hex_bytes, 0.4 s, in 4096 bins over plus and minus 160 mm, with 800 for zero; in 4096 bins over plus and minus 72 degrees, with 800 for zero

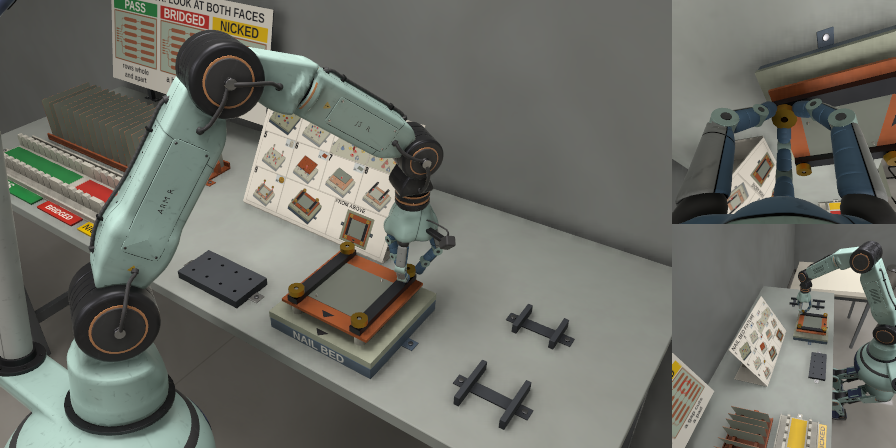R 107 752 951, -1 100 4, -99 0 -12, 22, tips 0 -18 146, 17 10 146, -17 10 146. Base. Camera 853, -2 56 83, 100 4 0

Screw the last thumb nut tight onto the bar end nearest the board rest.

7FE80881D8167FDA3EF2880080080080E81181180180D80D800800800
